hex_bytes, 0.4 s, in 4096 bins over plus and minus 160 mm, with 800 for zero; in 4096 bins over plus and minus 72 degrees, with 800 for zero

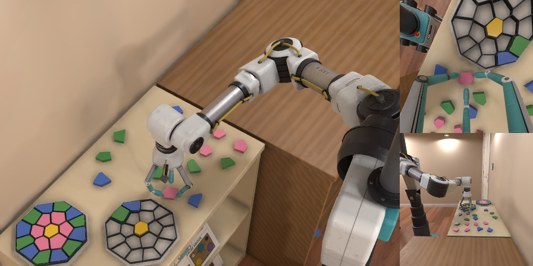R -71 1388 905, 0 100 0, -82 0 57, 45, tips 0 -29 199, 25 14 199, -25 15 200. Base. Camera 1418, 1 78 62, 100 -1 0

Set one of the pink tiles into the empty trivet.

8018098A6800800800C5B80081C8017E17EF8018297ED801800800800
